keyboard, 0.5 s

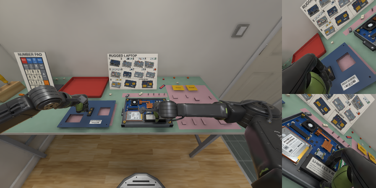R 92 490 338, 1 100 0, -1 0 100, 40, tips 15 18 124, 24 74 125, 6 73 125, -10 42 56, -22 41 51. L -298 412 322, -2 100 -2, 0 -2 -100, 0, tips 21 -44 80, 17 -47 124, 6 -43 74, -10 -40 66, -22 -39 59. Base. Head 0 42. Camera 1321, 0 67 74, 100 0 0

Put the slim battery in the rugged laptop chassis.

R> d1 f1 w1 x15
